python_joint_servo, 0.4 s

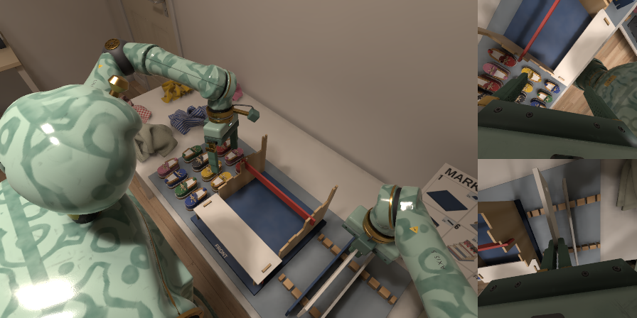R joints 117 55 -108 104 -111 98 18, 502 -281 188, 0 4 -100, 0 -100 -4, 5. L joints 120 39 -99 113 143 -95 35, 426 114 251, -12 -19 -98, -89 -41 19, 110. Torso joints 262. Base. Camera 145 -281 799, 42 50 -76, 75 -66 -2
right.servo_j([2.041, 0.954, -1.885, 1.815, -1.931, 1.704, 0.308])
right.gripper.move(0.005)
left.servo_j([2.100, 0.688, -1.734, 1.973, 2.502, -1.653, 0.604])
left.gripper.move(0.110)
torso.move(0.262)
base.move(0.000, 0.000, 0.000)

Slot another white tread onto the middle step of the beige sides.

right.servo_j([2.071, 1.014, -1.694, 1.787, -1.625, 1.694, 0.256])
right.gripper.move(0.000)
left.servo_j([2.105, 0.488, -1.709, 1.841, 2.499, -1.286, 1.058])
torso.move(0.266)
